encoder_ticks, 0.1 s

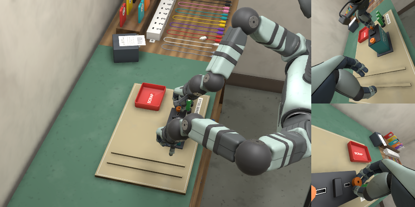R joints 132 -15 48 98 70 -20 59, 478 -47 963, 0 0 -100, 63 -78 0, 15, tips 12 25 104, 20 54 106, 5 52 104, -8 34 52. L joints 141 54 39 116 32 -18 -79, 471 198 1000, 0 0 -100, -57 82 0, 34, tips 13 -16 104, 20 -62 105, 5 -62 105, -8 -34 55. Torso joints 720. Base. Camera 265 1357 2236, 16 -73 -66, -97 -23 2
3554,1876,2599,3158,2849,1826,2714,15,12,25,104,20,54,106,5,52,104,-8,34,52,3649,2659,2487,3362,2417,1839,1152,34,13,-16,104,20,-62,105,5,-62,105,-8,-34,55,720,0,0,2048

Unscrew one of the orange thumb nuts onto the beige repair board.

3569,1899,2601,3208,2812,1883,2676,0,14,35,102,19,45,104,5,49,104,-8,34,50,3648,2659,2487,3362,2417,1839,1151,33,13,-15,104,20,-63,105,5,-62,105,-9,-34,56,720,0,0,2048
